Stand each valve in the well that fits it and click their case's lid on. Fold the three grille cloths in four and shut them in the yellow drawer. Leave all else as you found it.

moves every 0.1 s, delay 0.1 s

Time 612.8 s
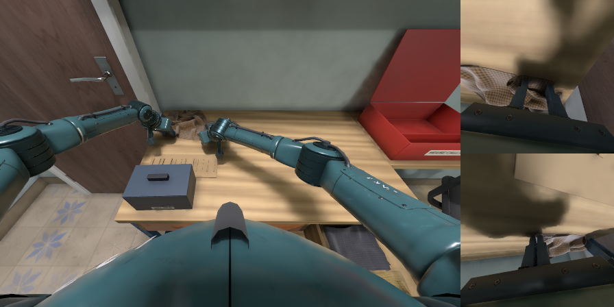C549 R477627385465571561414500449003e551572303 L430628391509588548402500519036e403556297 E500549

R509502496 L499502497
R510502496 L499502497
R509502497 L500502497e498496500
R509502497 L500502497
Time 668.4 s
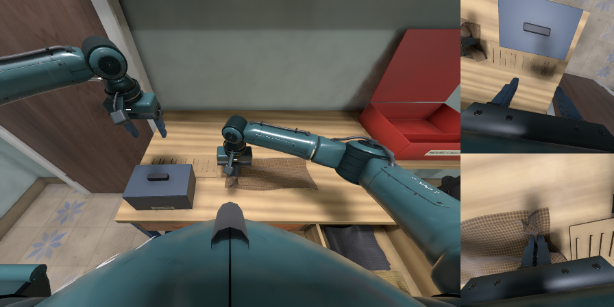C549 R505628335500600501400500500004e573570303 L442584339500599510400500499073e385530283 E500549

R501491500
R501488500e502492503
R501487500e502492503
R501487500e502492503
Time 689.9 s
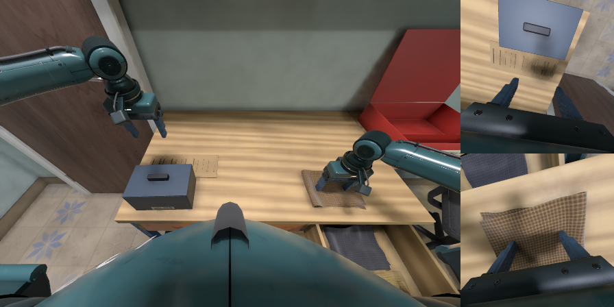C549 R592628319501600501400501499085e631555257 L442584339500599510400500499073e385530283 E500549

R513502488
R512503488
R512503488
R512502487499500501500
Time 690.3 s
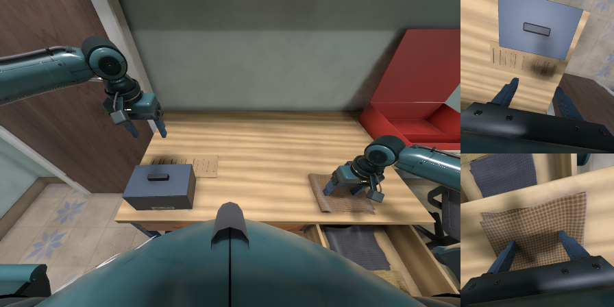C549 R597628314501600501400501499085e633551252 L442584339500599510400500499073e385530283 E500549

R512503486
R512503486
R512503487
R512503487
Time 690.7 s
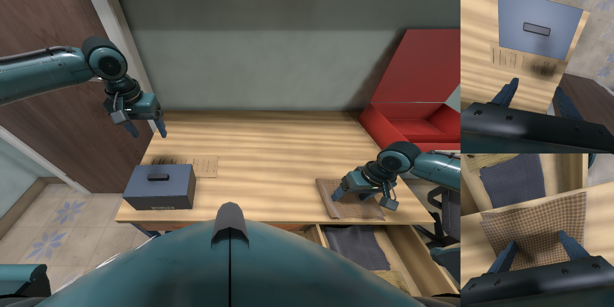C549 R602628309500600501400500499084e635547247 L442584339500599510400500499073e385530283 E500549

R511503487
R511503486
R511503486
R511503487
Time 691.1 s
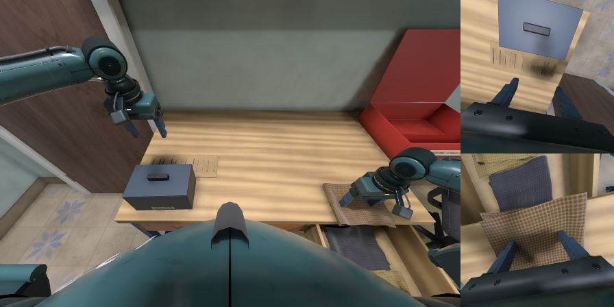C549 R607628304501600501400501499085e636543242 L442584339500599510400500499073e385530283 E500549

R510503488
R509503489
R507503491
R505503494
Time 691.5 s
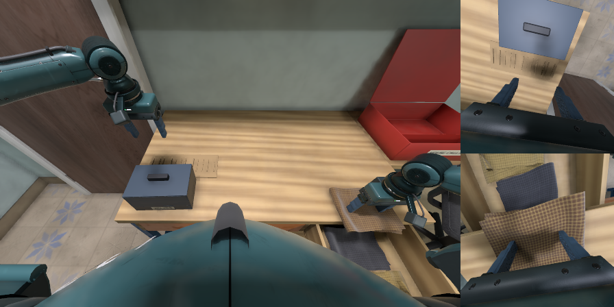C549 R611628301501600501400501499084e636539238 L442584339500599510400500499073e385530283 E500549

R503503496
hold
hold
hold
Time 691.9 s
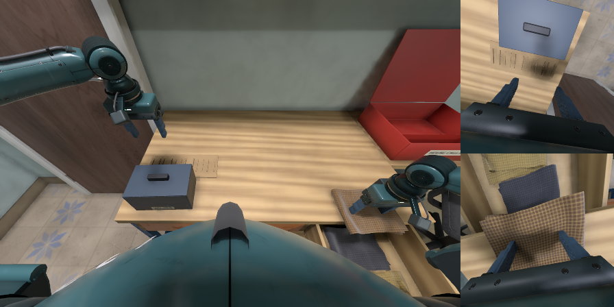C549 R611628300501600501400501499084e636539238 L442584339500599510400500499073e385530283 E500549

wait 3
R500503496
R500503494
R500503493
R500503493
hold
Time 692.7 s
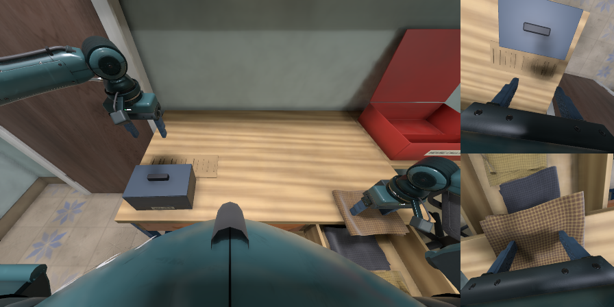C549 R611628298501600501400501499085e636538237 L442584339500599510400500499073e385530283 E500549

hold
hold
hold
hold
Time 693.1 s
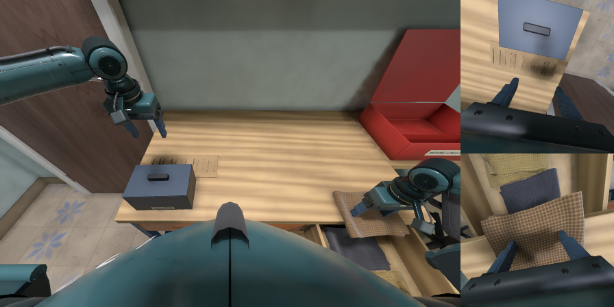C549 R611628298501600501400501499085e636537237 L442584339500599510400500499073e385530283 E500549

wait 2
R500501498
R500499497500500501500
R500494498501498501500
R500488499502496500500
R499482499503494500500
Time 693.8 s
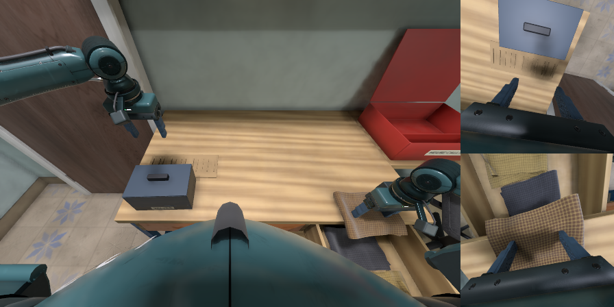C549 R611626297500600502400500497085e636535234 L442584339500599510400500499073e385530283 E500549

R500480498504492499500
R500482497506490498500e498488485
R500486495507488497497 Le500498500
R501491494508487497500
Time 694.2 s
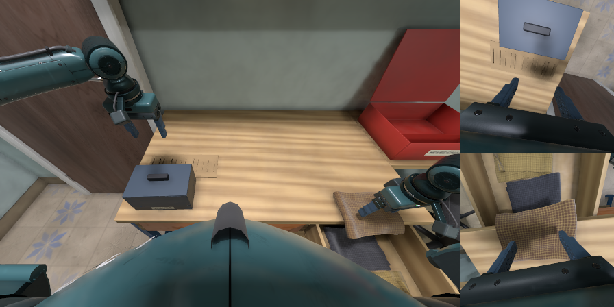C549 R611618296502600509401503484083e636529228 L441584339500599510400500499073e385530283 E500549

R501494493509486496500
R500495493509485496500e495486481
R500495493509484496500
R500495493510484496500
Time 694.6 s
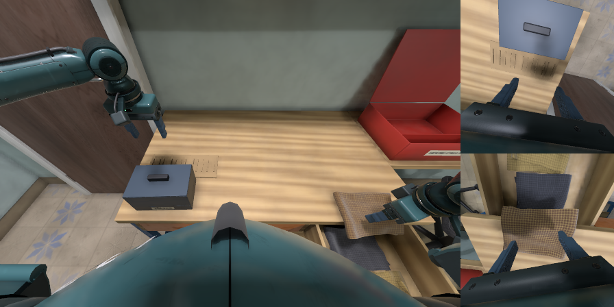C549 R611616293504597523408513463082e634523220 L441584339500599510400500499073e385531283 E500549

R500495492510485495496
R499494493510485495500
R499494493509485496497
R500495493509485496500
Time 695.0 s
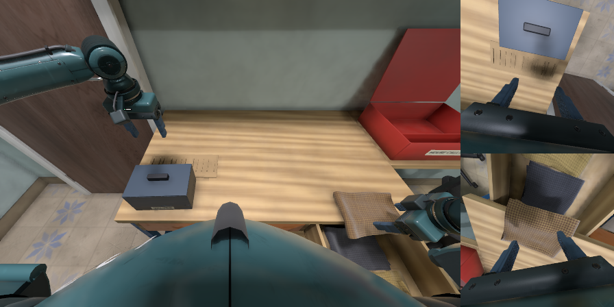C549 R611613290504592538420526446076e630515213 L441584339500599510400500499073e385530283 E500549

R500496493510485495500
R500496493510486494500
R500498492510487494497
R500501492511488492500
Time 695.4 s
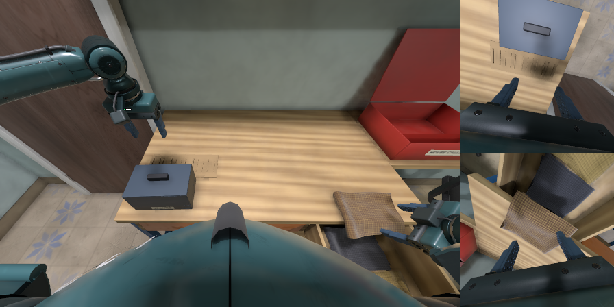C549 R611611287502586551436541434073e626512205 L442584339500599510400500499073e385530283 E500549

R501503492511489491500
R501504492511489490500
R501505492512490489500
R501505492512490489500
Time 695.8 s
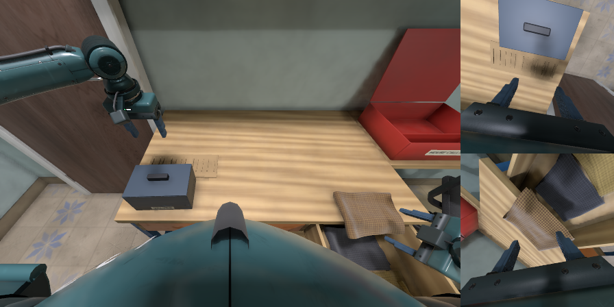C549 R612612283503576565455559433073e621523190 L441584339500599510400500499073e385530283 E500549

R501505491512490489497
R500505491511490490500
R499505491510491491500
R499503494507494494500
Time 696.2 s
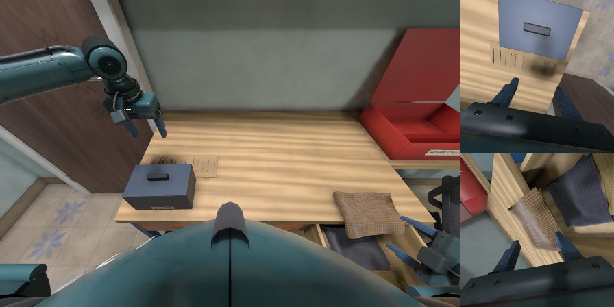C549 R612615279503563578475576440070e610535176 L441584339500599510400500499073e385530283 E500549

R500501498
hold
Re504497503
hold
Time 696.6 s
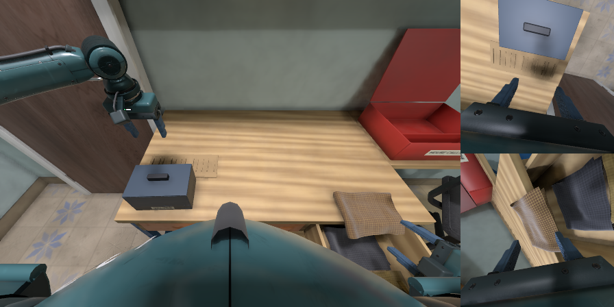C549 R611615278503559581480579442070e608537174 L442584339500599510400500499073e385530283 E500549

Re504496503 Le500500500
hold
hold
Re503496503
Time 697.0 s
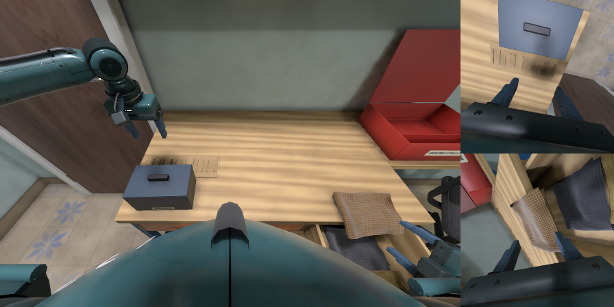C549 R611616278503559580480579442070e609537175 L442584339500599510400500499073e385530283 E500549

hold
Re505494505
Le500498500
Re505495505
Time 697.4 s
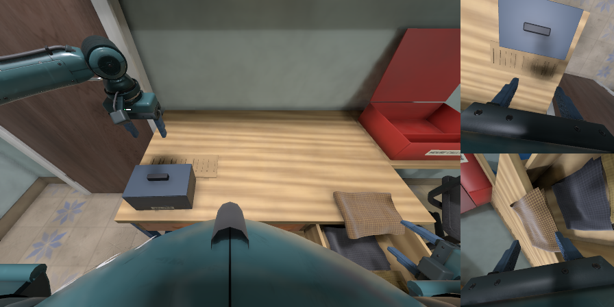C549 R612616278503560580480579442070e611534177 L441584339500599510400500499073e385530283 E500549

hold
Re507492507
Re511487512
Re513486516
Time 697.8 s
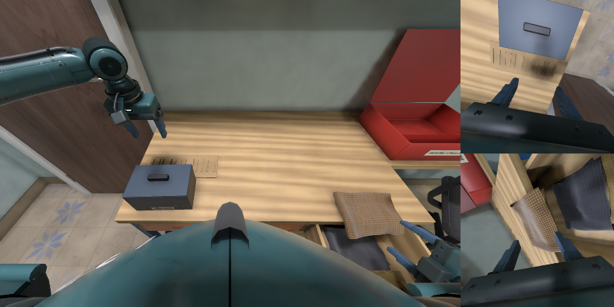C549 R612616278503560580480579442070e614531180 L441584339500599510400500499073e385530283 E500549

Re513486517
Re514485520
Re514484521
Re514485524
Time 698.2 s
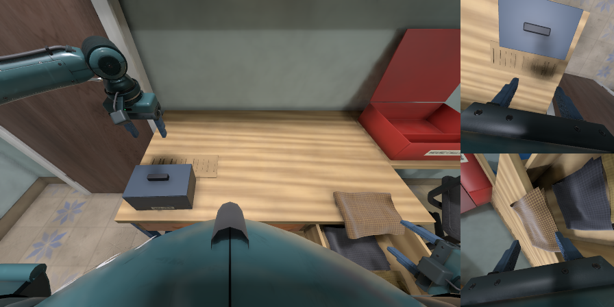C549 R612616278503560580480579442070e620524188 L441584339500599510400500499073e385530283 E500549

R500501499e514485527
R500501499500501500500e514485528
Re512488528
Re511488527
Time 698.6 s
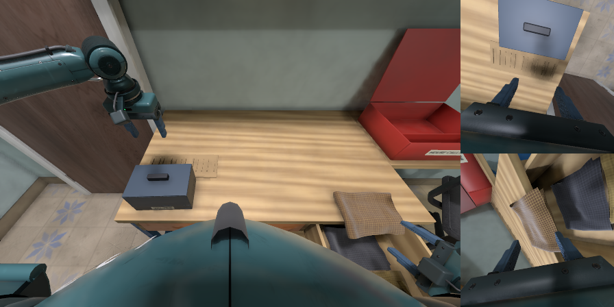C549 R612615278503560580480579442070e626518200 L442584339500599510400500499073e385530283 E500549

Re509491526
Re508491526
Re507493526
Re506494525
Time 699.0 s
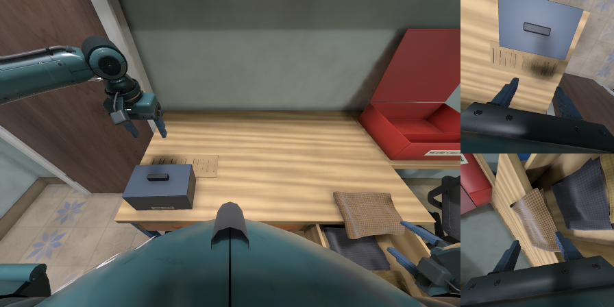C549 R612616278503559580480579442070e629514212 L442584339500599510400500499073e385530283 E500549

Re505495523
R500502498502499498500e506499520
R500504494506495494500e506511514
R500506492510492491497e508519511
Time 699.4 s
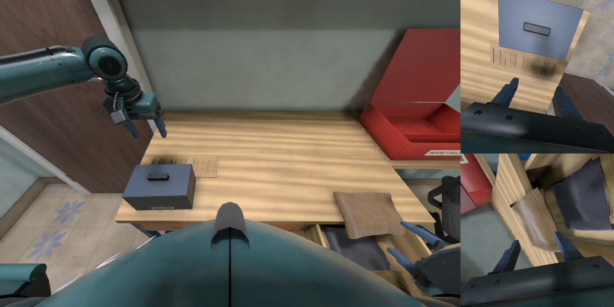C549 R611616277503557582483581444070e632515220 L441584339500599510400500499073e385530283 E500549

R500509493511492491500
R500512494511494493500
R500517497511496496500
R500519501510498498500
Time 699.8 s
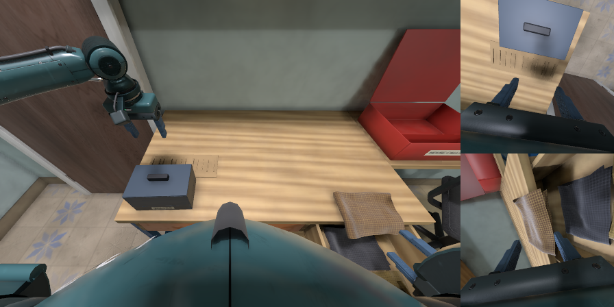C549 R611621274500543590498590457067e635528226 L441584339500599510400500499073e385530283 E500549

R500520505508499499500
R500518507506500499500
R500514508504501499500
R500510508
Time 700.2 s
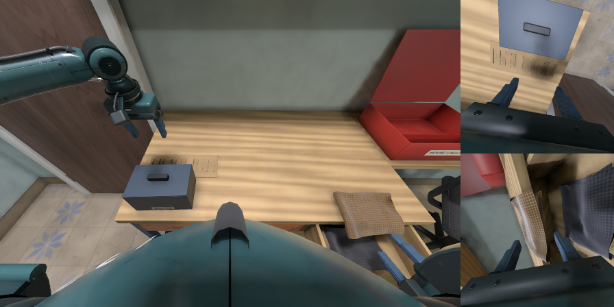C549 R611629276499532595500595468067e636541233 L441584339500599510400500499073e385530283 E500549

R500505506
R499502503
R500501501
hold
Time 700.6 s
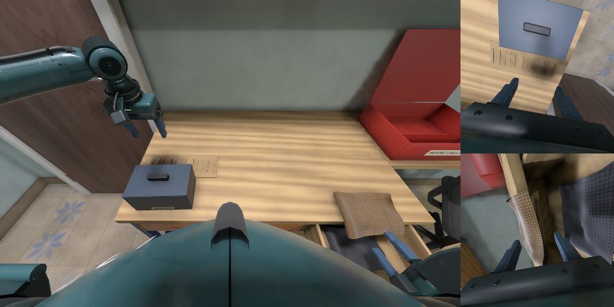C549 R611631279499532595500595468067e636543234 L441584339500599510400500499073e385530283 E500549

hold
R500500504
R500500509
R500501512
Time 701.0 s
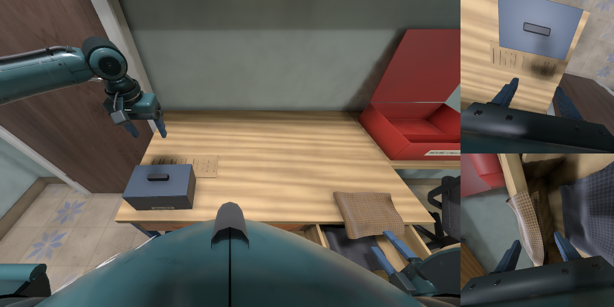C549 R611631281499532595500595468067e636543234 L441584339500599510400500499073e385530283 E500549

R500502513
R499502514
R500501515
R500501515
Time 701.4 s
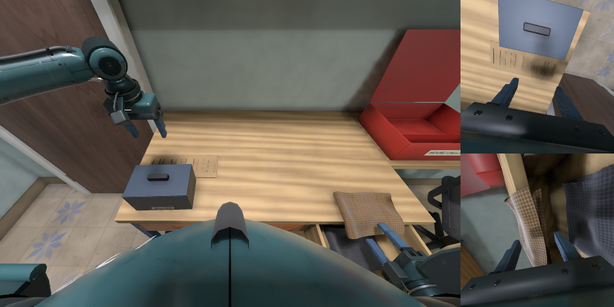C549 R611631287499532595500595468067e636543235 L441584339500599510400500499073e385530283 E500549

R500501513500500500487
R500500508
R500498503500500500475
R500497500
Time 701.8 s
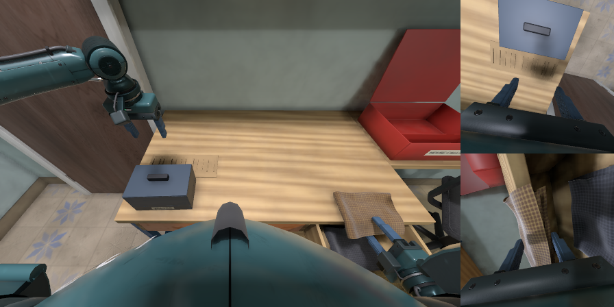C549 R611631290499532595500595468047e636543235 L442584339500599510400500499073e385530283 E500549

R500496499500500500478
R500496498
R500496497500500500479
R500497497
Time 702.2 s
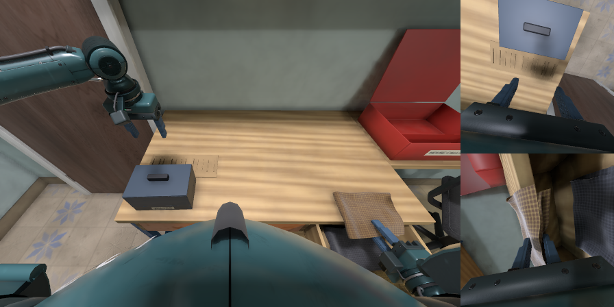C549 R611630290499532595500595468016e636542234 L442584339500599510400500499073e385530283 E500549

R500497497
hold
hold
R500500500500500500495
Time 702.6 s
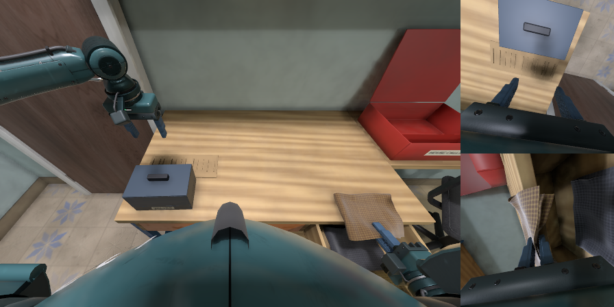C549 R611629289499532595500595468010e636541234 L442584339500599510400500499073e385530283 E500549

R500500500500500500495
hold
R500501499
hold
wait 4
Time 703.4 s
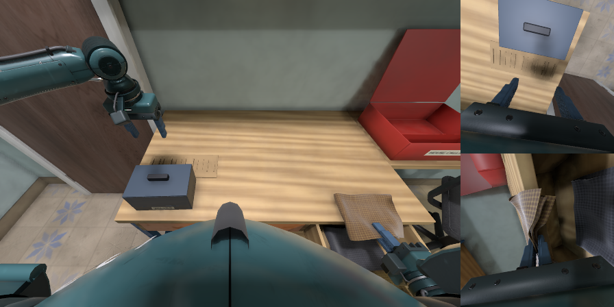C549 R611629289499531595501595469006e636541234 L442584339500599510400500499073e385530283 E500549

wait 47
R500501498
R500502495
R500503493
R500504491
R500505490499500500500
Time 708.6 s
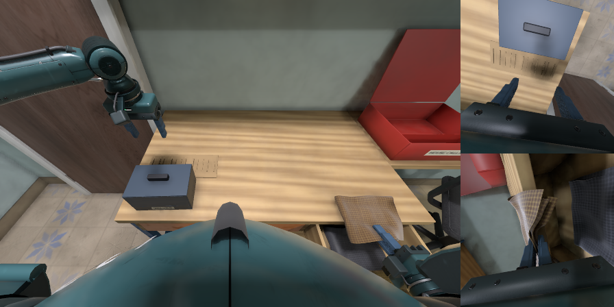C549 R611629287499532595500595468006e636542234 L442584339500599510400500499073e385530283 E500549

R500506489498500500490
R500508489498500500500
R500510490497500500500
R500511491497500500500
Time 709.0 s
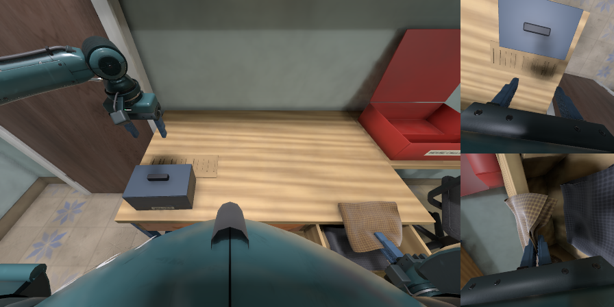C549 R611632282499534594501594466005e636543234 L441584339500599510400500499073e385530283 E500549

R500511491496500500500
R500512490495500500500
R500513490493500500500
R500513491492500500500
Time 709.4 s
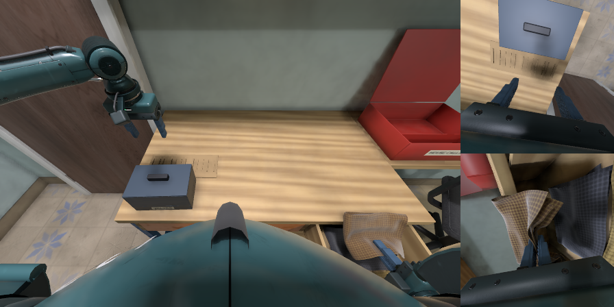C549 R611637278499540592500592460005e636545235 L441584339500599510400500499073e385530283 E500549

R500513491491500500500
R500513491491500500500
R500513491491500500500
R500513490491500500500
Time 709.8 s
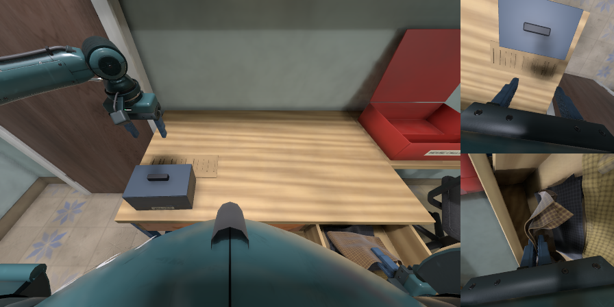C549 R611643274499552586500586448005e636544235 L441584339500599510400500499073e385530283 E500549

R500512489491499500500
R499511489491499500500
R500510489492500500500
R500508489494500500500
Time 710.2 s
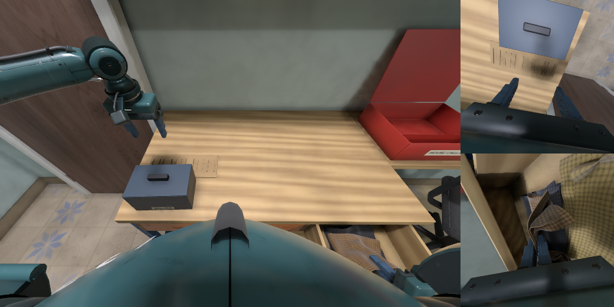C549 R611648269499562578501578438005e636544234 L441584339500599510400500499073e385530283 E500549

R501506490495500500500
R500505492496500500500
R500503495
R500501497499500500500
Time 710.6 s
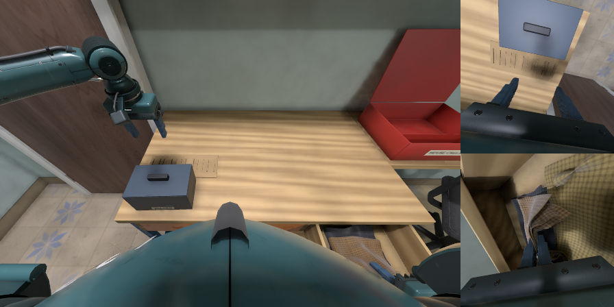C549 R611651265499567574501574433005e636544234 L441584339500599510400500499073e385530283 E500549

hold
hold
R500500500
hold
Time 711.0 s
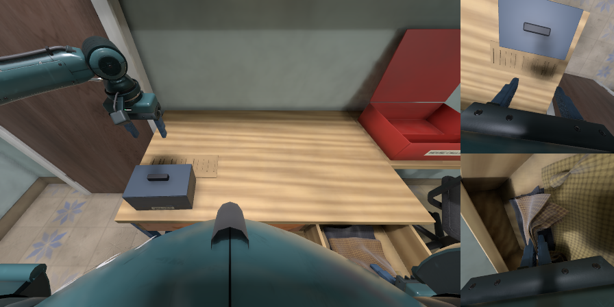C549 R611651265499567574501574433005e636544234 L441584339500599510400500499073e385530283 E500549

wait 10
R499502500499500500500
R497504499497500500500
R496505499497500500500
R496505499497500500500
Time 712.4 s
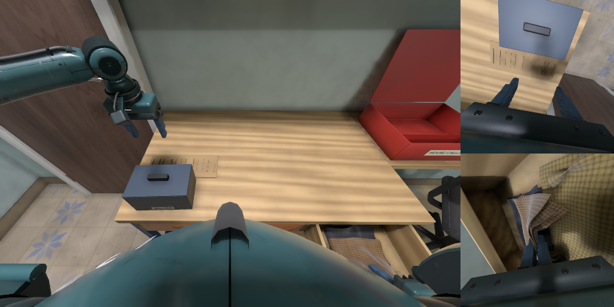C549 R610652265499569572501572431005e636544235 L441584339500599510400500499073e385530283 E500549

R497506499496500500500
R497506499496500500500
R497505498496500500500
R498505498496500500500
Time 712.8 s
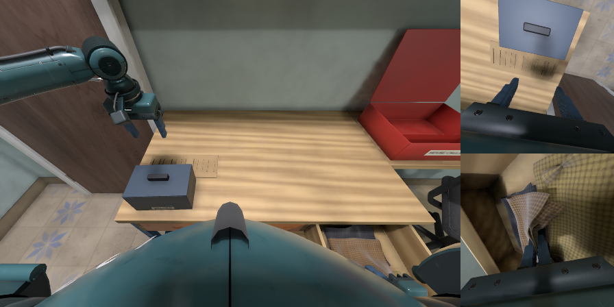C549 R609655264499573568501568427005e636545235 L442584339500599510400500499073e385530283 E500549

R499503499
hold
hold
hold
R500499499499500500510
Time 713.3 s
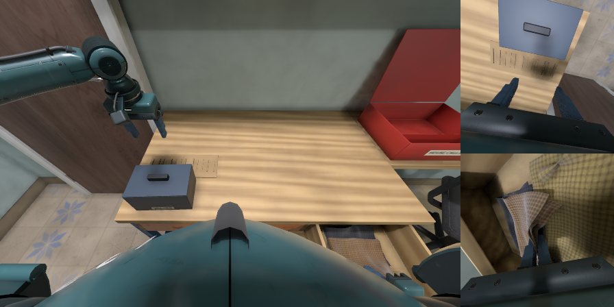C549 R609655264499574567501567426005e636545235 L441584339500599510400500499073e385530283 E500549

R500499498499500500513
R500498497498500500500
R500496494496500500500
R500495491496500500500
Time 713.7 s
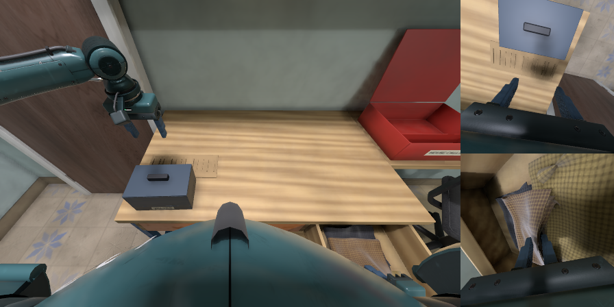C549 R609654262499577564501564423018e636543234 L442584339500599510400500499073e385530283 E500549

R500495488496500500500
R500495487495500500500
R500494487495500500500
R500492489496500500500
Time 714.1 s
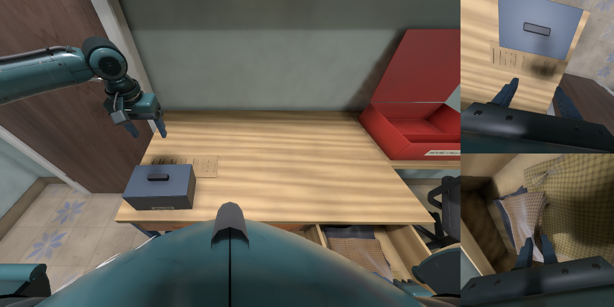C549 R609652257499581559501559419018e636538232 L441584339500599510400500499073e385530283 E500549

R501491490496500500500
R501490491496500500500
R500489492496500500500
R501489495496500500500
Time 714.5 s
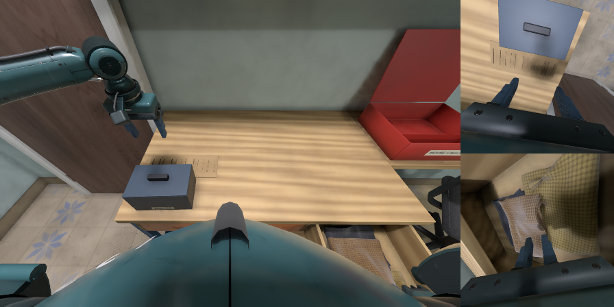C549 R609648253500584554500554416018e636531229 L441584339500599510400500499073e385530283 E500549

R502488498
R503487500498500501500
R503487502498500501500
R504487502498500500500
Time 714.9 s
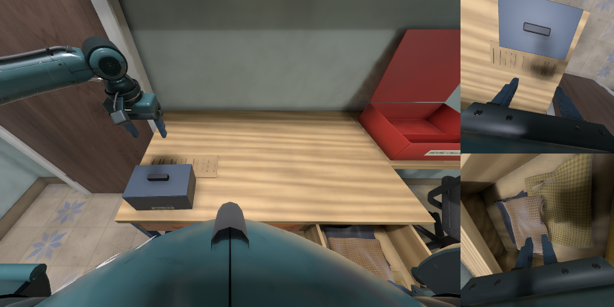C549 R610642252499586550500550414018e635524226 L441584339500599510400500499073e385530283 E500549

R504488503
R504488503498500500500
R505489504497499500500
R506491506497499500500
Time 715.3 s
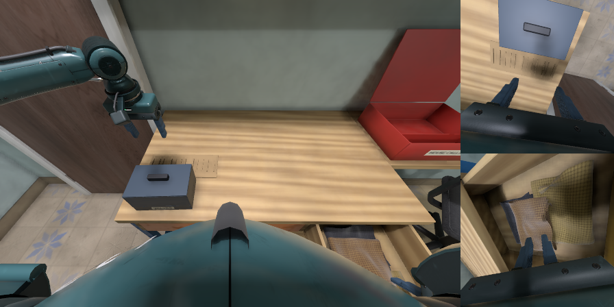C549 R612637254499588547501547412018e633516223 L441584339500599510400500499073e385530283 E500549

R506493508497500500500
R506494509497500500500
R506494509496500500500
R506494509496500500500
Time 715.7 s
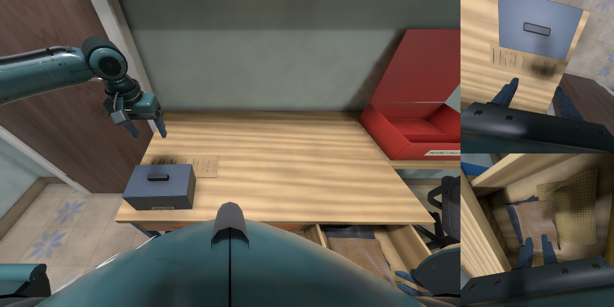C549 R615634258499590543501543410018e631512223 L441584339500599510400500499073e385530283 E500549

R506494509497500500500
R505495508498500500500
R503497505498500500500
R502499502
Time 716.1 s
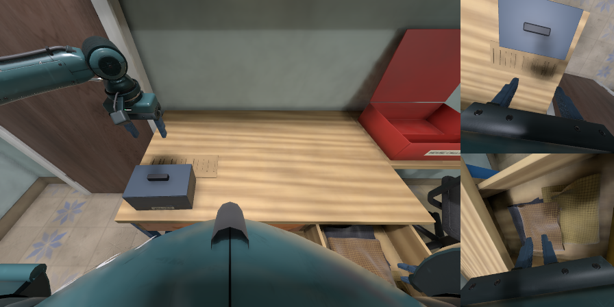C549 R617632261499592539501539408018e630509225 L442584339500599510400500499073e385530283 E500549

hold
hold
hold
R501499500
R502498499
